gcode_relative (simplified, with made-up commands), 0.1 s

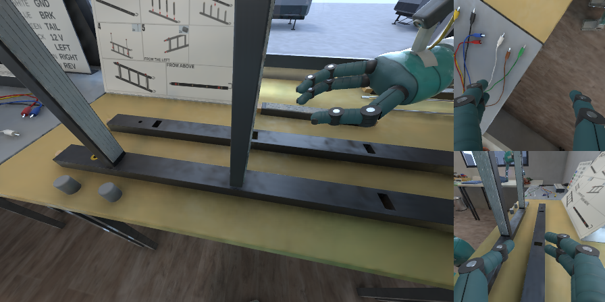R 357 -209 114, 24 90 -37, 97 -25 3, 48, tips 0 -33 146, 12 32 147, -12 32 147. L 428 478 162, 21 7 -98, -97 -9 -21, 126, tips 0 75 145, 12 -74 147, -12 -74 147. Base. Head -15 48. Camera 184 -20 241, 65 -17 -74, -26 -97 0

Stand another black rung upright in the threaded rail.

T1 G91 G1 X7.4 Y-8.0 Z-3.9 A-3.9 B1.4 C-0.1 S48.1
